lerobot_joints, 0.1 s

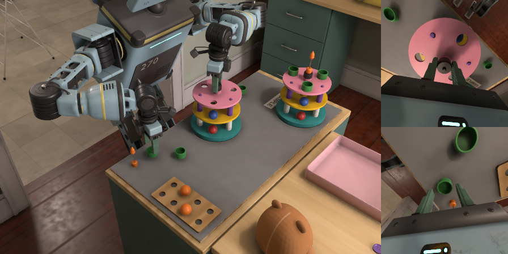R joints 125 70 -100 126 -89 86 -19, 403 -315 62, 0 0 -100, 97 -26 0, 54. L joints 129 8 -83 89 103 -99 -74, 458 -26 196, 0 0 -100, -40 91 0, 33. Torso joints 403. Base. Camera 1229 -957 1022, -53 55 -65, 72 69 -1
{"right_j1.pos": 124.8, "right_j2.pos": 69.6, "right_j3.pos": -100.0, "right_j4.pos": 126.0, "right_j5.pos": -89.4, "right_j6.pos": 86.0, "right_j7.pos": -18.7, "right_grip.pos": 49, "left_j1.pos": 129.4, "left_j2.pos": 8.3, "left_j3.pos": -83.0, "left_j4.pos": 88.8, "left_j5.pos": 102.5, "left_j6.pos": -98.7, "left_j7.pos": -73.9, "left_grip.pos": 30, "t1.pos": 403.3, "forward.pos": 0.0, "left.pos": 0.0, "turn_left.pos": 0.0}

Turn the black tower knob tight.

{"right_j1.pos": 124.7, "right_j2.pos": 69.5, "right_j3.pos": -100.1, "right_j4.pos": 125.9, "right_j5.pos": -89.4, "right_j6.pos": 86.0, "right_j7.pos": -18.7, "right_grip.pos": 49, "left_j1.pos": 128.6, "left_j2.pos": 8.1, "left_j3.pos": -82.0, "left_j4.pos": 88.5, "left_j5.pos": 101.5, "left_j6.pos": -99.8, "left_j7.pos": -99.9, "left_grip.pos": 0, "t1.pos": 403.8, "forward.pos": 0.0, "left.pos": 0.0, "turn_left.pos": 0.0}
